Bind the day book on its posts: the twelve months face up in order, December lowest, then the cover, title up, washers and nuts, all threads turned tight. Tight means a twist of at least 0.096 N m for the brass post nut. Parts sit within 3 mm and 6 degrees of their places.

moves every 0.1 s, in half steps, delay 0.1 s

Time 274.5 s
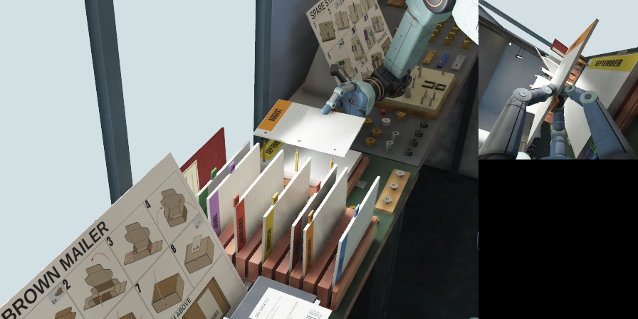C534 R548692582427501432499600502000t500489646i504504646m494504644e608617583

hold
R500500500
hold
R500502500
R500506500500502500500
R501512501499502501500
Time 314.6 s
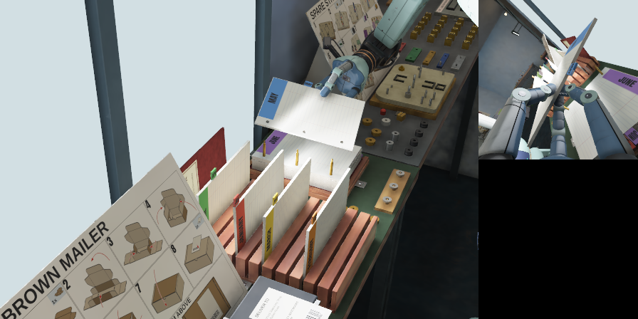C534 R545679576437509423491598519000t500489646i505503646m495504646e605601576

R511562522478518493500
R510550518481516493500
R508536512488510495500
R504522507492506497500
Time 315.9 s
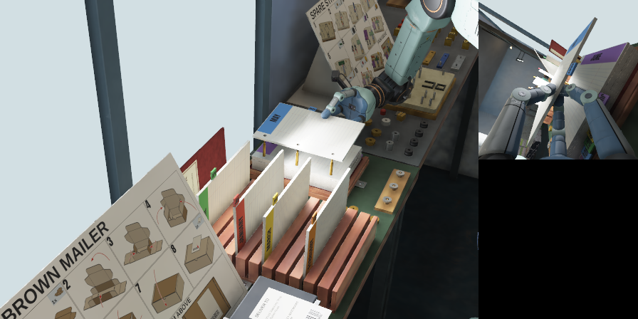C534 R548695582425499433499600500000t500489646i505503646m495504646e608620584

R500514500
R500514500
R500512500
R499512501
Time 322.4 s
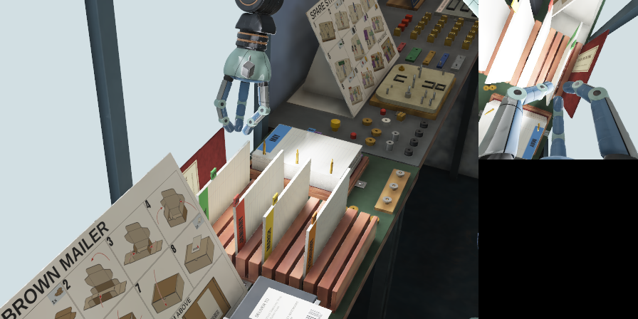C534 R496669526484592464413504549019t500482646i515509646m485509646e580575524

R485530468508494503500
R491518478504496502500
R495508491
hold
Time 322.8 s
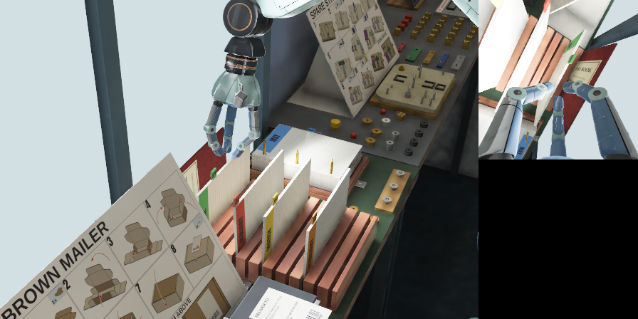C534 R493675520484594469411500546019t500482646i515509646m485509646e577576521

hold
hold
hold
R500512500
R500522500
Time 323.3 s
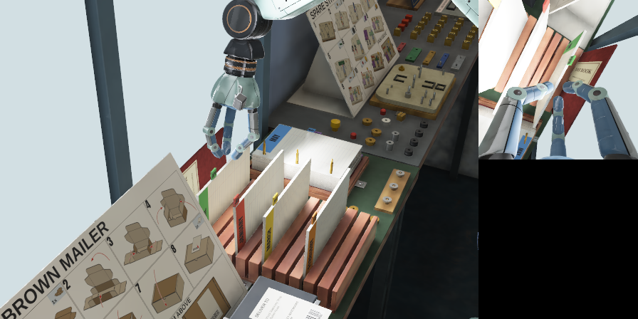C534 R493675519484594469411500545019t500482646i515509646m485509646e577576521

R500530500
R500532500t500504500i497498500m503498500
R500526500
R500520500t500504500i497498500m504498500
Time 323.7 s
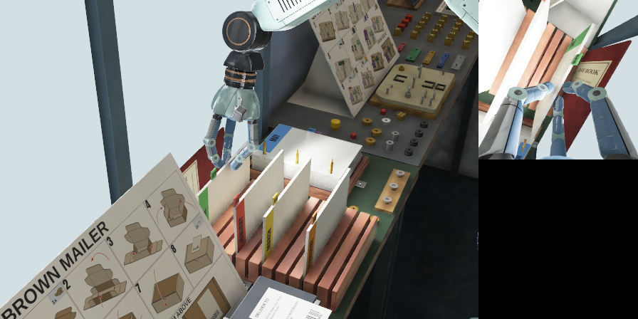C534 R493682519484594469411500545016t500484646i514508646m486508646e575579521

R500514500t500504500i496498500m504498500
Rt500504500i496498500m504498500
Rt500502500i496498500m504498500
Rt500499500i496497500m499500500
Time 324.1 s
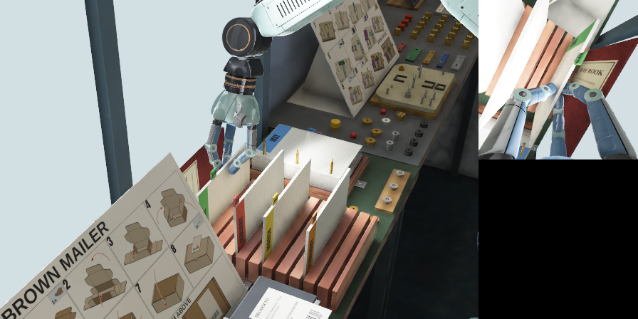C534 R493684519484594469411500546008t500488647i510507647m489507647e574580522

Ri496496500
Ri495496500
R500498500t500505498i495496497m505497498
R501486501t500515493i485490488m517490490
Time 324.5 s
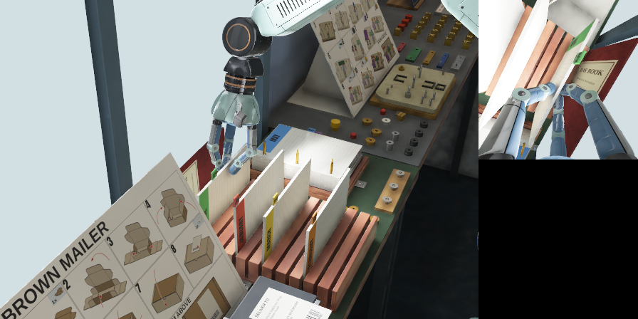C534 R493684519484594469411500546006t500486647i506505648m489506646e574580522

R504472504t500523487i476485479m526485481
R505454509t500524484i475483476m526484478
R506438513t500524485i475483477m525485479
R511426522
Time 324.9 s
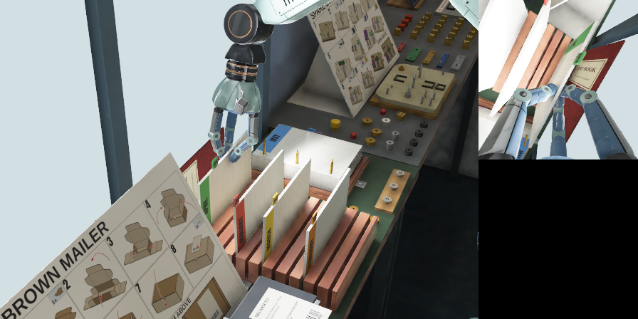C534 R493676521484594469411500546000t500489646i504504645m494504644e577577522

R515418532i474483477
R520410541
R524408543
R528412547494504500500
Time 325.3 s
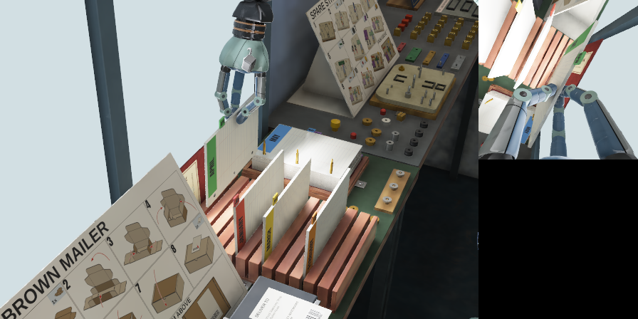C534 R497658528484594469411500546000t500490646i504504645m494505644e584570522

R534428547489508496500
R536460543481514493500
R536492538472518490500
R538508534469520490500
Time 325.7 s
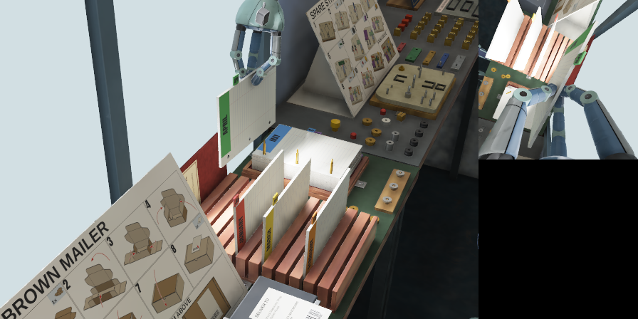C534 R505645538484590460415508552000t500490646i504504645m494505644e591566526

R538510534469522490500
R539510532469522490500
R539508532471522491500
R539508532472522490500
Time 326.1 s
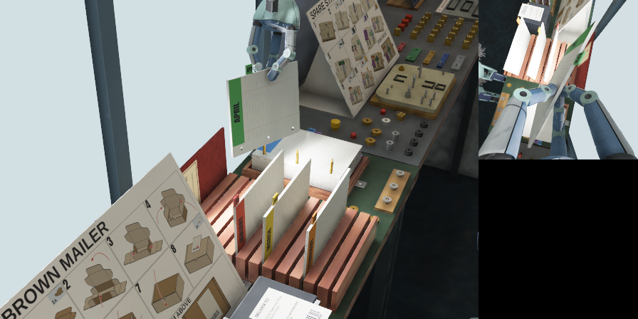C534 R513647544482580443426527561000t500490646i504504645m494505644e593568534

R539510532471522488500
R539510532469522490500
R539510532469522490500
R541508531471522491500
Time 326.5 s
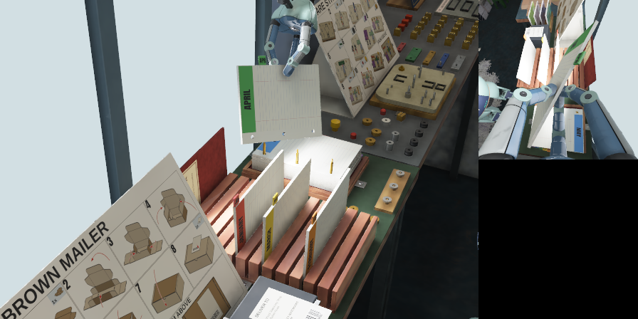C534 R522648551477567430440547565000t500490646i504504645m494505644e595571542

R539508529471520491500
R539510529469520490500
R538512531469522490500
R538514531471522491500
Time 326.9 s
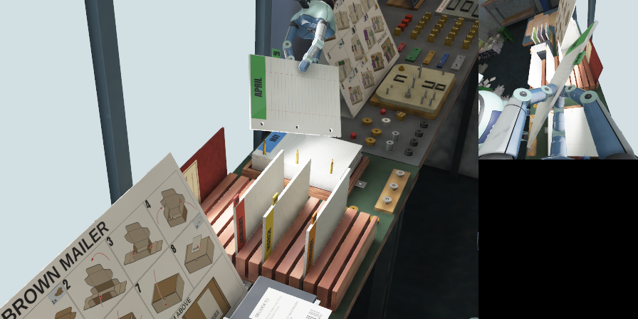C534 R530650558469552420454565560000t500490646i504504645m494505644e598574549

R536518529471522491500
R534526529469522490500
R532534530469520490500
R529542530471520491500
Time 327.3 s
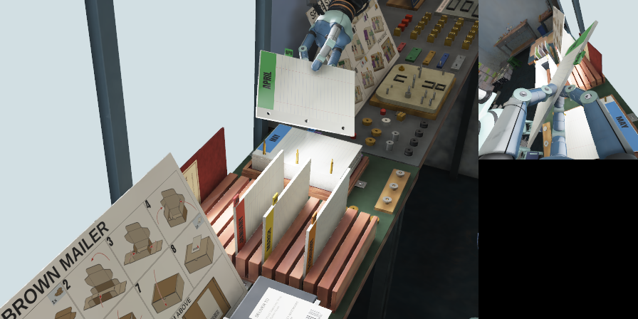C534 R538654564458536416469581550000t500490646i504504645m494505644e602579558

R525552528471522491500
R522560528471522491500
R520566528472522490500
R517574528471522488500
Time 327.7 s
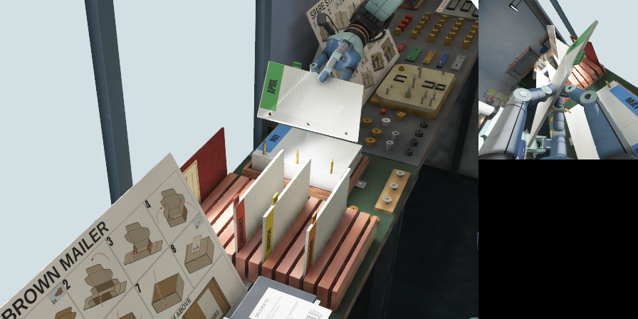C534 R543665571446520418482592535000t500490646i504504645m494505644e603589568

R517578528471522491500
R517578528471522491500
R515574526472522490500
R514564522476518491500
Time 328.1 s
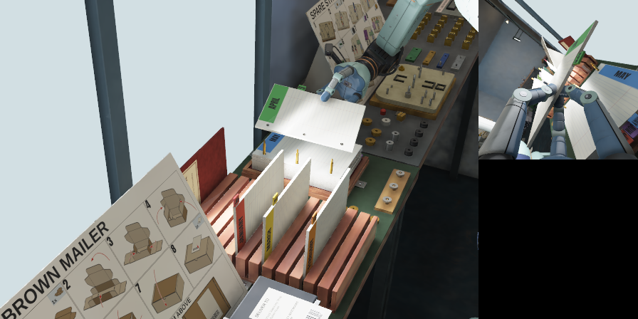C534 R546682578434507425493599515000t500490646i504504645m494505644e605605578

R512552516481514493500
R508538512488512495500
R505524509492508497500
hold
